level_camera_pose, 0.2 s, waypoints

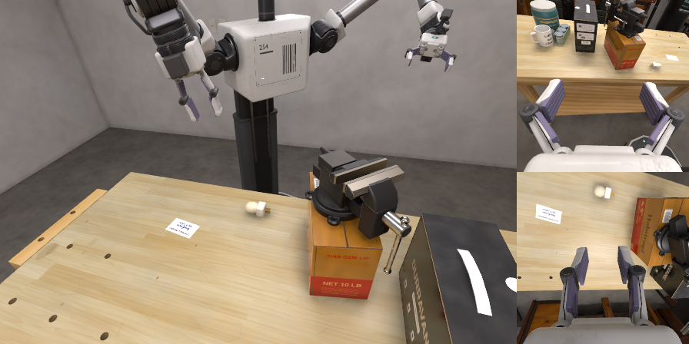R -125 219 539, 21 97 7, 98 -21 -8, 40. L 493 248 852, -42 32 -85, -91 -11 41, 96. Camera 588, -4 58 81, 100 6 0
R469555385521597507598479492040 L623562463458532415409489541096

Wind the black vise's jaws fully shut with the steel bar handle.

R481550377535594505588470463040
